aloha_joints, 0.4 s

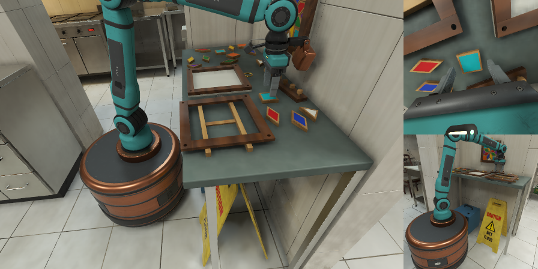R joints 26 9 94 0 76 -20, 678 -301 907, 0 0 -100, 10 99 0, 74. Camera 396 -921 1232, 4 78 -63, 99 -10 -6
[0.455, 0.160, 1.649, 0.000, 1.327, -0.353, 0.67]

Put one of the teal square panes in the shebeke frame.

[0.456, 0.165, 1.666, 0.000, 1.305, -0.354, 0.67]
